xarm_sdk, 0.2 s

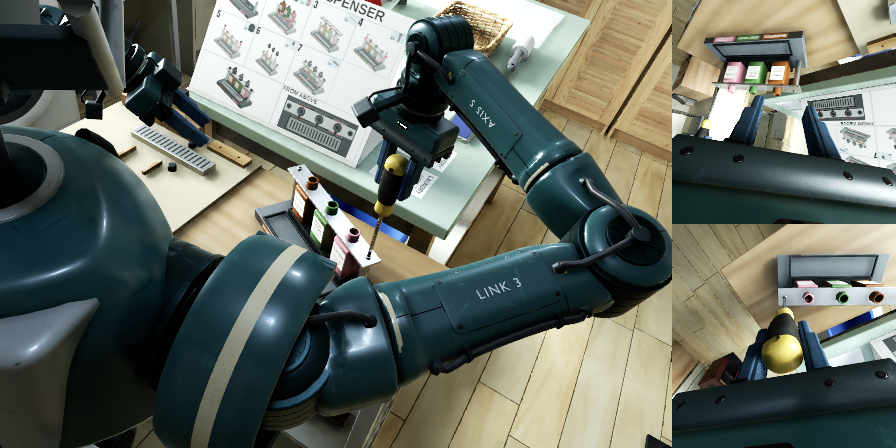R 434 -230 1072, 0 1 -100, 41 91 1, 33. L 453 96 1020, 35 -62 -70, 87 50 0, 45. Base. Camera -165 -300 1536, 71 16 -69, 37 -92 16
right.set_servo_cartesian([434.3, -230.4, 1071.5, 179.5, -0.6, 155.7])
right.set_gripper_position(255)
left.set_servo_cartesian([453.3, 95.9, 1020.1, -179.9, 45.6, 119.8])
left.set_gripper_position(351)
base.move(0.0, 0.0, 0.0)

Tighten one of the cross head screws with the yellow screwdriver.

right.set_servo_cartesian([433.6, -229.5, 1068.5, 179.6, -0.1, 133.2])
right.set_gripper_position(3)
left.set_servo_cartesian([453.1, 96.0, 1020.0, -179.9, 45.6, 119.8])
base.move(0.0, -0.1, 0.0)
